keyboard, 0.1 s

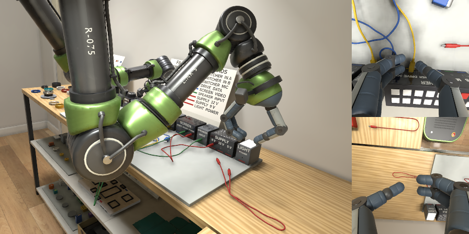R 174 215 494, 0 100 0, -81 0 58, 20, tips 0 -19 130, 12 18 131, -12 18 131. L -86 372 1110, 0 100 -1, -69 1 73, 19, tips 0 18 145, 12 -18 147, -12 -17 147. Base. Camera 447, 2 33 95, 100 -7 0

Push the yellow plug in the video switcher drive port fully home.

L> w1 x1
